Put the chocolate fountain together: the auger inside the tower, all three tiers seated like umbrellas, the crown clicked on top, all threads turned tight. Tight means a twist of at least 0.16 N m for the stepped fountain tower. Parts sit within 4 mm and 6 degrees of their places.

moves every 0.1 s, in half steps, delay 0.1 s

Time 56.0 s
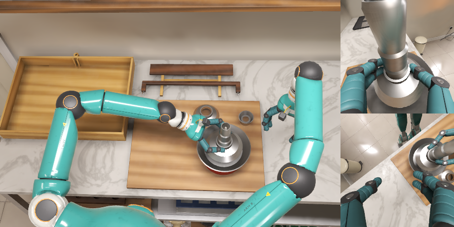C560 R568788399479594472421500562067t500457645i512542646m488541646e564747344 L525815408583553481469514406049t500534646i512470646m488466647e405767417

L500502502t500499500i500501500m500502500
L500500502t500501500i500499500m500499500
Lt500502500i500498500m500498500
Lt500503500i500496500m500496500
L493496503t500504500i500495500m500495500
L485490505t500507500i500491500m500494500
L474484507t500505500m500497500
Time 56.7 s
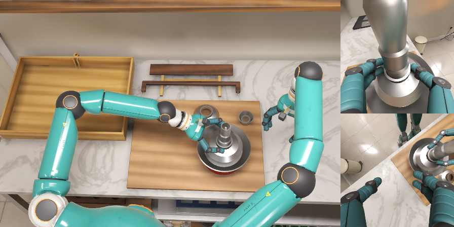C560 R568788399479594472421500562067t500457645i512542646m488541646e564748344 L525815408582553481469514406056t500538646i512466646m488462647e404767417

L466480510500500498500
L457482522502498498500
L451486541502496500500
L453502572502492500500e452516505
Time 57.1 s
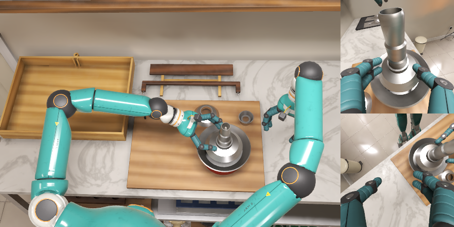C560 R568788399479594472421500562067t500457645i512542646m488541646e564747344 L517812411583553482470515406066t500542646i512459646m488459647e397766417

L460520598502486498500e462530507
L474538611500484498500e480548510
L487550609500486500500
L496560605500490500500
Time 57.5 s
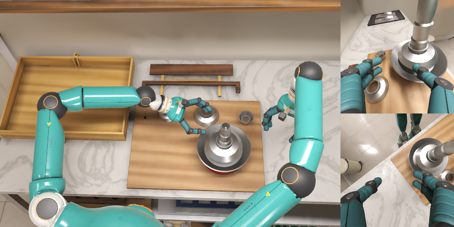C560 R568788399479594472421500562067t500457645i512542646m488541646e564748344 L508817433585553491480516403066t500542646i512459646m488459647e389776420

L502556594500492500500
L503548570500494500500
L504530544
L502514521
